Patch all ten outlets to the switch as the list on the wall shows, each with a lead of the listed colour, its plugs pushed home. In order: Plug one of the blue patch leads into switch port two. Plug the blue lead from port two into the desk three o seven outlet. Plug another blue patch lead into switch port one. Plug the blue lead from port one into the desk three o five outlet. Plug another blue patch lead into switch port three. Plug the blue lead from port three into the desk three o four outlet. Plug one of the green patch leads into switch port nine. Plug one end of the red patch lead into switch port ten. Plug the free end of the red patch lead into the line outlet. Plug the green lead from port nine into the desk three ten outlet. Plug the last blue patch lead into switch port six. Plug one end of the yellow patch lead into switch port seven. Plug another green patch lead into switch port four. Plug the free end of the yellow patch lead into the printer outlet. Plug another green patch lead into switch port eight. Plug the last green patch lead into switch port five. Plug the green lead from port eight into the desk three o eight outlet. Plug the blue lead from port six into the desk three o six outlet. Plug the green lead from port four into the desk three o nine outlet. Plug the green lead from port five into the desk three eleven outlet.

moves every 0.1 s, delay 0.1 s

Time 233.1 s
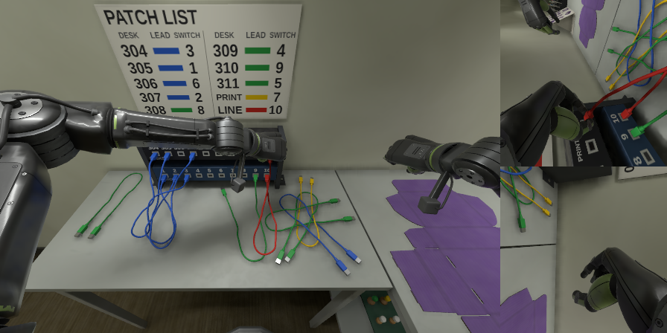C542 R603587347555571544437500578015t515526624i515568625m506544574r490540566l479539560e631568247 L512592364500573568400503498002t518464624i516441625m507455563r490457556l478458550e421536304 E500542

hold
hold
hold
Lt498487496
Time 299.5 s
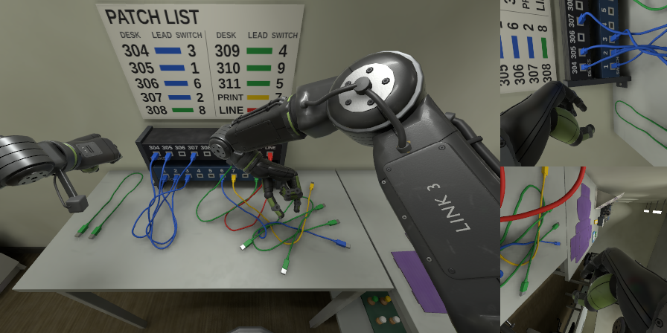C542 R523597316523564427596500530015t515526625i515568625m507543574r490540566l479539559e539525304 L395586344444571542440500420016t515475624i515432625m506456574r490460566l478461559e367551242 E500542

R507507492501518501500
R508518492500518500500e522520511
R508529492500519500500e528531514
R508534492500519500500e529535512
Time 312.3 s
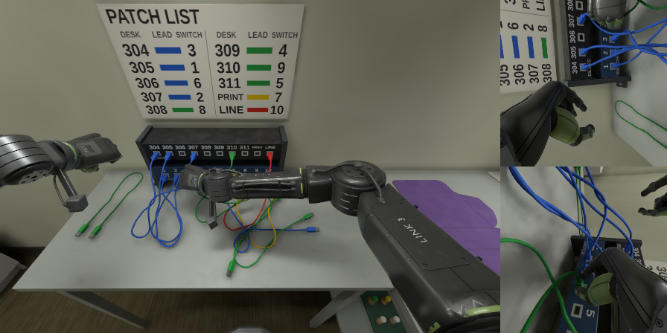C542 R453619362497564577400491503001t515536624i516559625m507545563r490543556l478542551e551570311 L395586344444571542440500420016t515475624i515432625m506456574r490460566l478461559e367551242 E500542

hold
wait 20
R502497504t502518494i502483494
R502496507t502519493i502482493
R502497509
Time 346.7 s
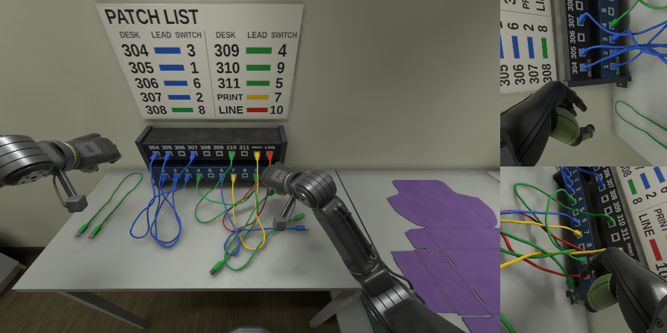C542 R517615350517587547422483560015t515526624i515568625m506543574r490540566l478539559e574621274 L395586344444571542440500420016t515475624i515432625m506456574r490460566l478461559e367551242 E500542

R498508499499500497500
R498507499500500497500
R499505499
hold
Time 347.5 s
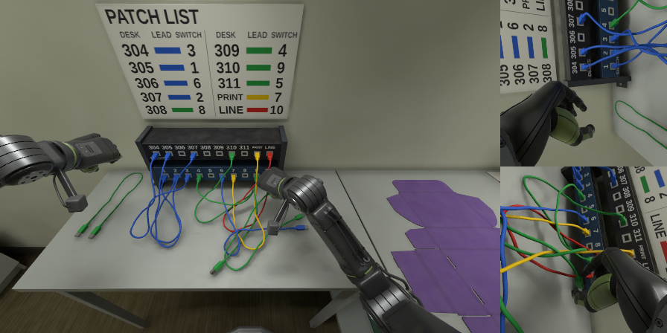C542 R516619350521586546422486561015t515526624i515568625m506543574r490540566l478539559e573622274 L395586344444571542440500420016t515475624i515432625m506456574r490460566l478461559e367551242 E500542

R499499501t500504500i500496500
R498500502
Ri500496500
Rt500504500i500496500
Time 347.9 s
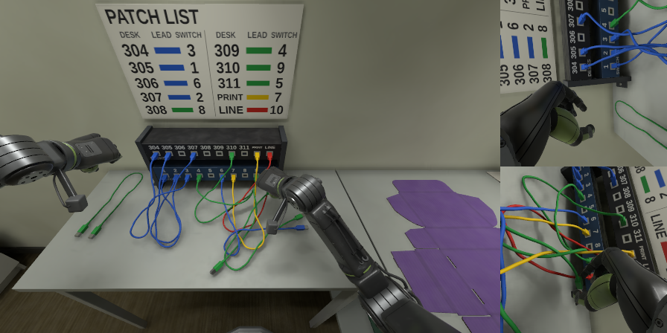C542 R516619351521586546422486561010t515529624i515565625m506543574r490540566l478539559e572622275 L395586344444571542440500420016t515475624i515432625m506456574r490460566l478461559e367551242 E500542

Ri500496500
Rt500503500i500496500
Rt500503500i501495500
Rt500504500i501495500
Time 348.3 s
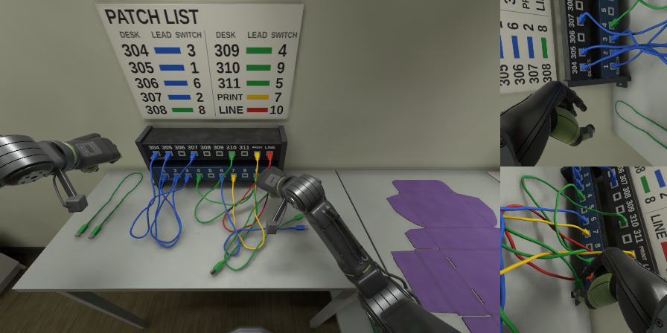C542 R516619351521586546422486561005t515533624i515561626m506544574r490540566l478539559e572622275 L395586344444571542440500420016t515475624i515432625m506456574r490460566l478461559e367551242 E500542

Ri501494500
Rt500503499i501495498
Rt501511497i502487496m500500498r500501498l501500499
Rt501519494i503480493m500500497r500500497l501500497
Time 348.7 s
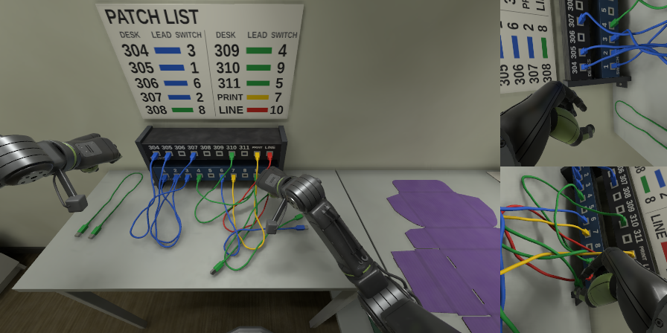C542 R516619351521586546422486561003t515533624i516559626m506544574r490540566l478539559e572622275 L395586344444571542440500420016t515475624i515432625m506456574r490460566l478461559e367551242 E500542

Rt502520493i503479492
Rm500500497r500500497
R501499500500499499500t502520493m500500497r500500497l501500498
R500495500503494497500m500500497l501501498
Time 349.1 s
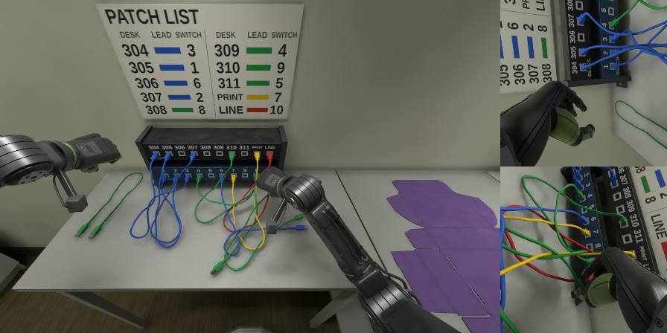C542 R516619351521586546422486561001t515534624i516558626m506544571r490540562l479539556e572622275 L395586344444571542440500420016t515475624i515432625m506456574r490460566l478461559e367551242 E500542

R500492499505488496500m500500497r500500497l500501498
R501490499506485496500m500500497r500500497l500500498
R501490499506484495500e514493503
R500490499506484495500m500500497r499501498l500501498
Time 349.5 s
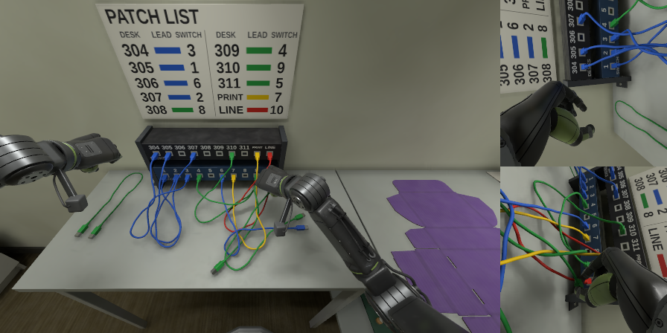C542 R515616351517581556411488545001t515534624i516557626m506544567r491540559l479540554e579619276 L395586344444571542440500420016t515475624i515432625m506456574r490460566l478461559e367551242 E500542

R500490499506484496500
R499490499506484495500
R497491500506485495500m500501498r500501499l500501499
R491493501506485496500
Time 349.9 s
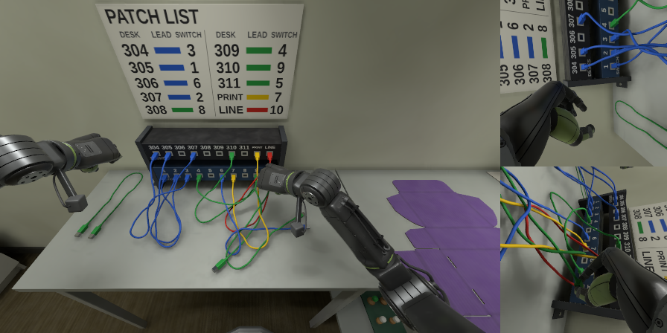C542 R514612351508575566403492521001t515534624i516557626m506544565r490541557l479541552e585615278 L395586344444571542440500420016t515475624i515432625m506456574r490460566l478461559e367551242 E500542

R484494502505485496500
R475496502504487496500m500500499r500502499
R467499502504490497500
R463500502503494498500
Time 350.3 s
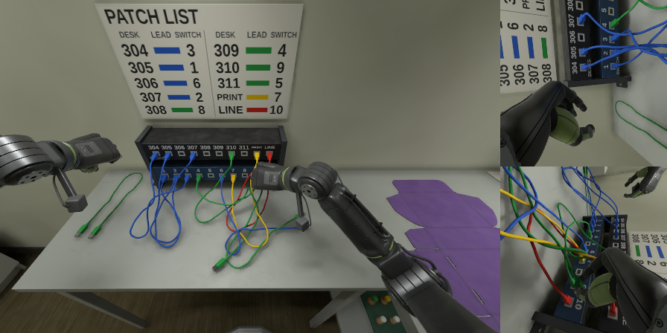C542 R505610353498569572400497500002t515534624i516557626m507545563r490542556l478542551e581612283 L395586344444571542440500420016t515475624i515432625m506456574r490460566l478461559e367551242 E500542

R464502501501497499500
R474507503
R486513507
R498516510
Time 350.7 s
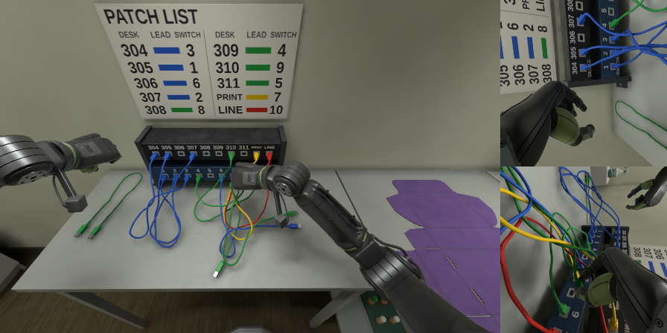C542 R492612355496568573400498496002t515534624i516557626m507545563r490542555l478542551e573612286 L395586344444571542440500420016t515475624i515432625m506456574r490460566l478461559e367551242 E500542

R505516510
R505511506
hold
hold
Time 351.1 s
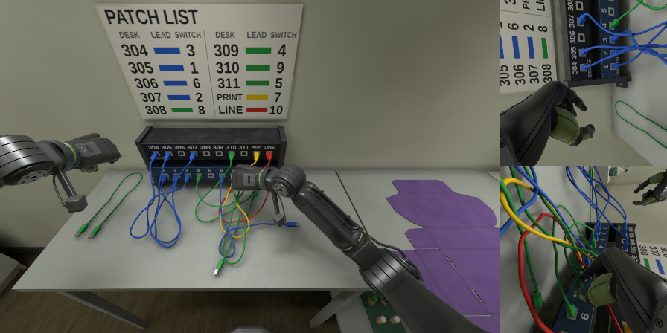C542 R493617359495568573400498496002t515534624i516557626m507545562r490542555l478542551e574613286 L395586344444571542440500420016t515475624i515432625m506456574r490460566l478461559e366551242 E500542

hold
hold
hold
R501504502498500504500
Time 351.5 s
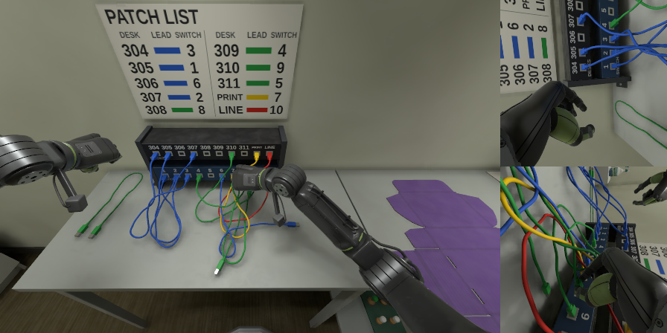C542 R493617359495568573400498496002t515534624i516557626m507545562r490542555l478542551e574613286 L395586344444571542440500420016t515475624i515432625m506456574r490460566l478461559e367551242 E500542

R501506505497500508500e499506493
R501506506t502519494i503481493
R500503505499501501500
R500502505t502518494i503482493
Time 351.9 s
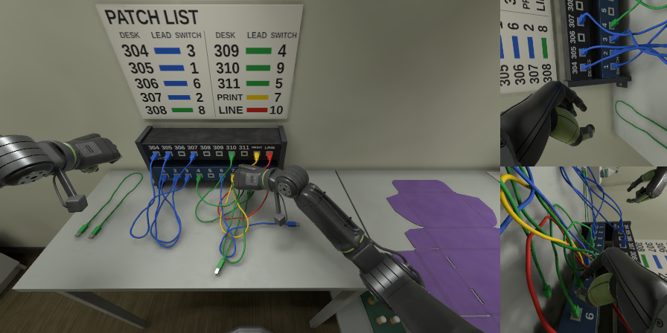C542 R493618361490568572401489496002t515534625i516557626m507545562r490542555l478542551e574614284 L395586344444571542440500420016t515475624i515432625m506456574r490460566l478461559e367551242 E500542

R500502505i503481493
hold
hold
hold
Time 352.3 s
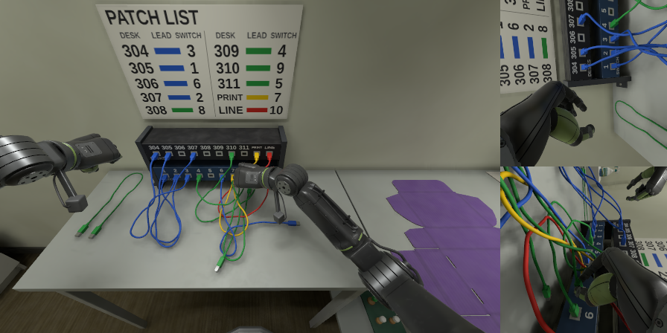C542 R493618362490568572401489496002t515534625i516557626m507545562r490543555l478542551e573614285 L395586344444571542440500420016t515475624i515432625m506456574r490460566l478461559e367551242 E500542

R501503505t502520493i504480492
R502502507i504479491
R502502509t502521492
R502503511
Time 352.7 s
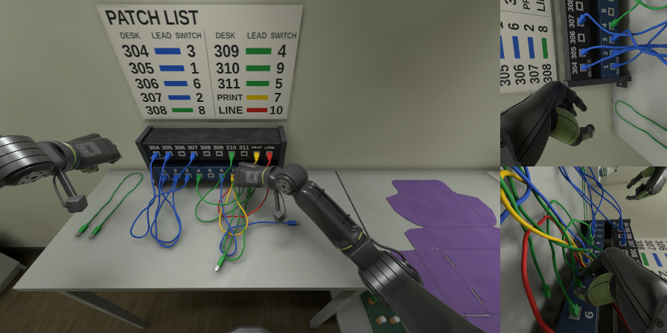C542 R493618364489568572401489496002t517534625i520557626m507545562r490543555l478542551e573613286 L395586345444571543440500420016t515475624i515432625m506456574r490460566l478461559e367551242 E500542

hold
hold
hold
hold
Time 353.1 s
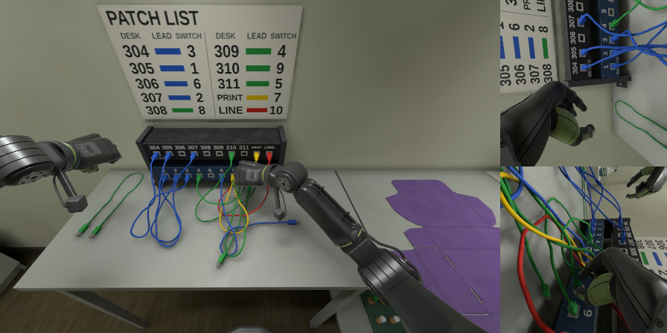C542 R493618365489568572401489496001t517534625i520557626m507545562r490543555l478542551e573613287 L395586345444571543440500420016t515475624i515432625m506456574r490460566l478461559e367551243 E500542

hold
hold
hold
R501501503t500520493
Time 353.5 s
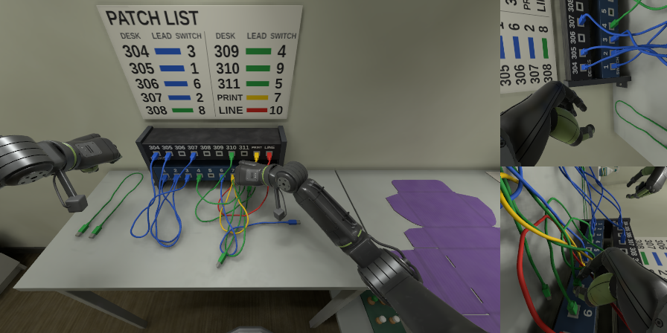C542 R493618365489568572401489496001t517534625i520557626m507545562r490543555l478542551e573613287 L395586345444571543440500420016t515475624i515432625m506456574r490460566l478461559e367551243 E500542

R501499499t499513495i498486494m500500504r499500503l500499501
R501499499t498503499i497497498m500499506r500498508l501498505
R501500499500500499500t498497500i497505499m500499511l500498505
R501501496504501497500t499497500i498506500m499500510r500499507l500498508
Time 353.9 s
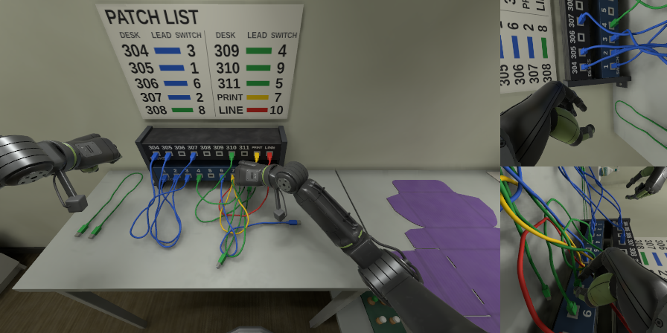C542 R494617363490568572401489496003t516533625i517558626m507544566r491541558l479540553e574613285 L395586344444571542440500420016t515475624i515432625m506456574r490460566l478461559e367551242 E500542

R500503492507502494500i498506499m499501508r499500506
R499506491508502493500m499501505r499500505l500500506
R499507491508502493500r499500505
R499504493505501495500r500501505
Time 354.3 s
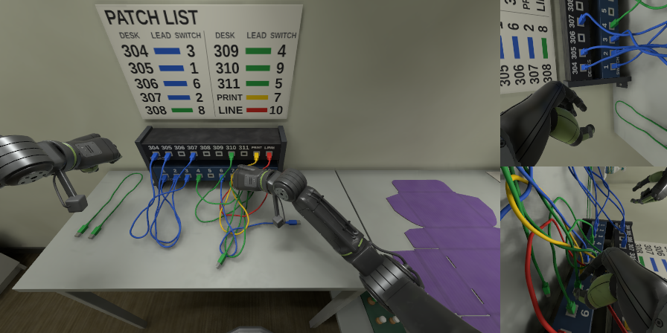C542 R494618360496558581400498497008t515531625i515563625m506543576r490539565l478539561e574616282 L395586344444571542440500420016t515475624i515432625m506456574r490460566l478461559e367551242 E500542

R499502496r500502505l501500501
Ri499503501
Rl501500500
Rt500506500i500499501m500500499r499501500l500500499
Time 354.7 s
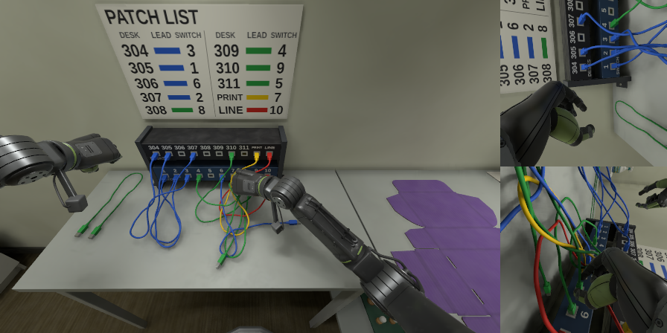C542 R494618360497557582400499497008t515530625i515564625m506544576r490540569l479539562e574617281 L395586344444571542440500420016t515475624i515432625m506456574r490460566l478461559e367551242 E500542

Ri500497501m500500498r500500498l500500498
Ri500496500l500500498
R500501499500501499500t500505500i501495500
Rt500505500i501494500
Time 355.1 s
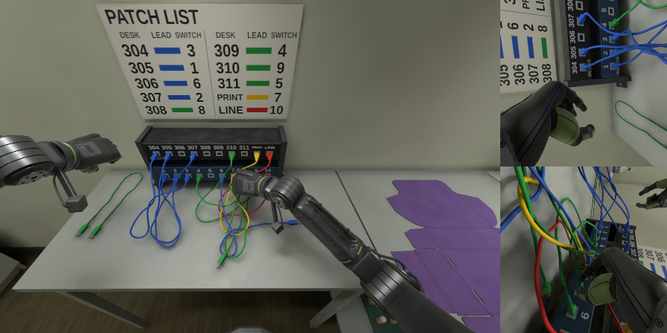C542 R494618360498557582400500497001t515536625i516560626m506543574r490540566l479539560e574617281 L395586344444571542440500420016t515475624i515432625m506456574r490460566l478461559e367551242 E500542

Rt500505498i501495498
Rt500510497i501491497m500500498r500501498l500500498
Rt500511497i501490497m500500497
Rr500500498l500500497
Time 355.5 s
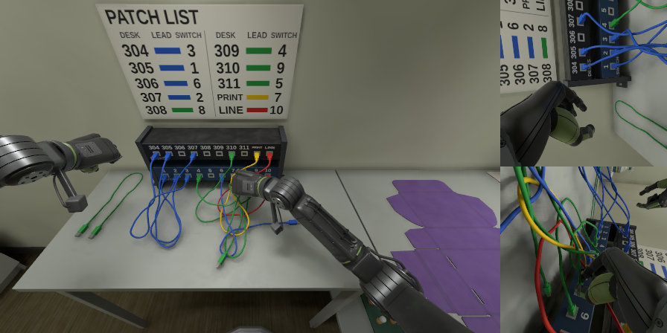C542 R494619359498557582400500497000t515538624i516557625m506543573r491540564l478539559e574617281 L395586344444571542440500420016t515475624i515432625m506456574r490460566l478461559e367551242 E500542

Rt501510497i502490497m500500497r499501498
Rt501511496i502489496r499501498l501501498
Rt501513496i502488496m500500497r499501498l501501498
Rt501514495i502487495r500501498
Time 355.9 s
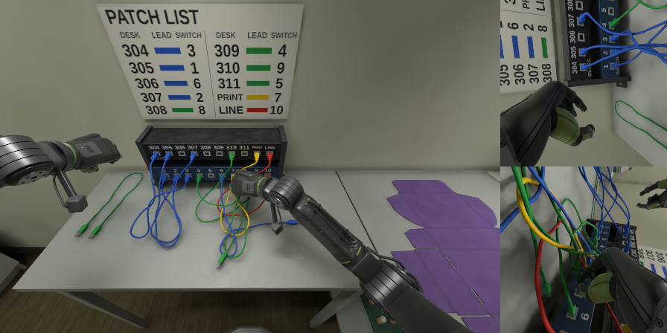C542 R494619359498557582400500497000t516539625i516556626m506543570r490541562l479540556e574617281 L395586344444571542440500420016t515475624i515432625m506456574r490460566l478461559e367551242 E500542

Rt500515495i502486495l500500498
R502499503t501516494i503485494l500500499
R502499506t501517494i503484494
R502499508t501518493i503483493
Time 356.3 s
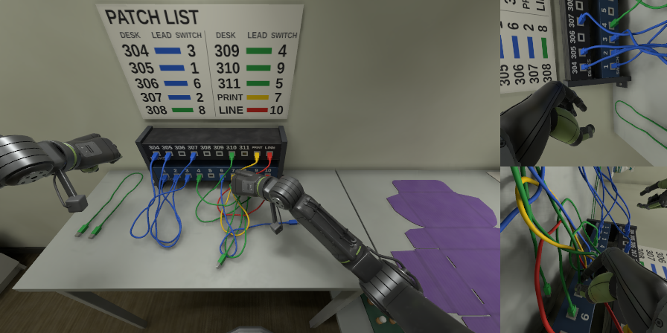C542 R493619360498557582400500497000t517539625i517556626m506543568r490541560l479540554e574616282 L395586344444571543440500420016t515475624i515432625m506456574r490460566l478461559e367551242 E500542

R503499510t500519492i502481492
R504499511t500520492i503480492m500501500
R504499512
R504499513t500522491i504478491
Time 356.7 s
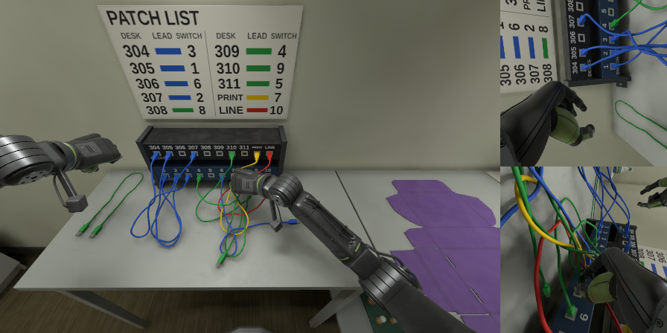C542 R493618361497558582400500497000t518540624i516556626m506544568r490541560l479540554e573616284 L395586345444571543440500420016t515475624i515432625m506456574r490460566l478461559e367551243 E500542

R505499514t500523491i504478490m500500499
R505500514t499524490i504477489r500500499
Rt499525489i504476488
Rt499526488i504475487l500501499
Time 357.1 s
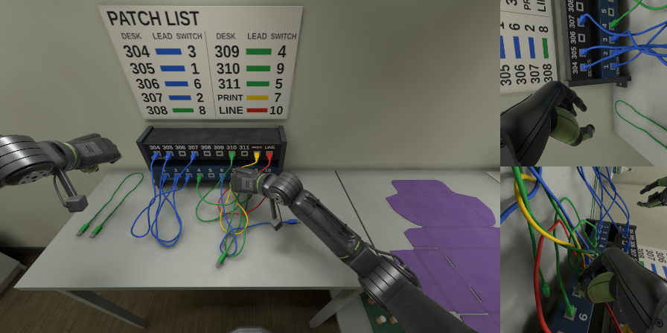C542 R493618362497558581400500497000t520539625i517555625m506544567r490541560l479540554e573615284 L395586345444571543440500420016t515475624i515432625m506456574r490460566l478461559e367551244 E500542

hold
Rt499528487i505475487m500500499r500501499
Rt499529486i505475487
Rt499530485i505474486m500501499
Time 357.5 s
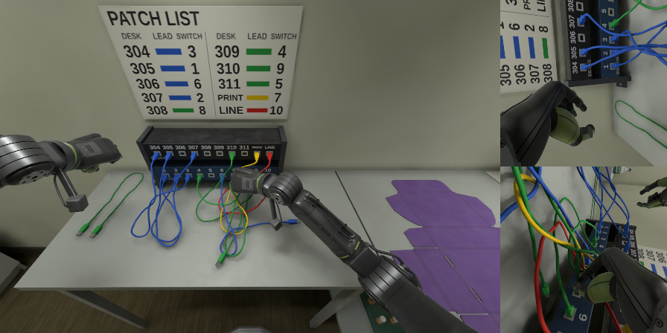C542 R493618362497558581400500496000t520539625i517553625m506544566r490542559l478541554e573615284 L395586345444571543440500420016t515475624i515432625m506456574r490460566l478461559e367551244 E500542

R505501514t499531484i505473485l500500499
Rt499532484i505472485r500500499
R504500513t499532484i505472484m500500499
Rt500532483i505470483
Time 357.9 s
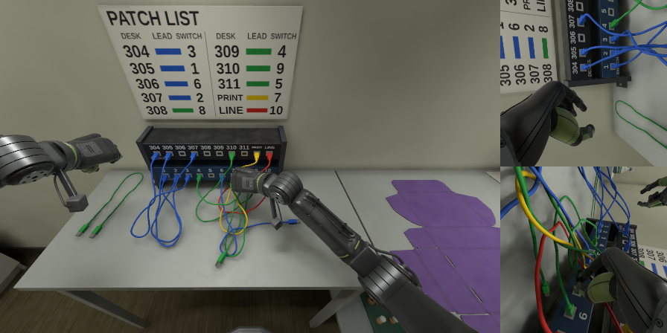C542 R493618362497558581400500496000t520541624i517552625m506545565r490542558l478541553e573615285 L395586345444571543440500420016t515475624i515432625m506456574r490460566l478461559e367551243 E500542

Rt500533482i505470482
Rt501534481i506469481r500501499l501500499
Rt501535481i506468480m500500499
Rt501536480i506467479
Rt501537479i506467478
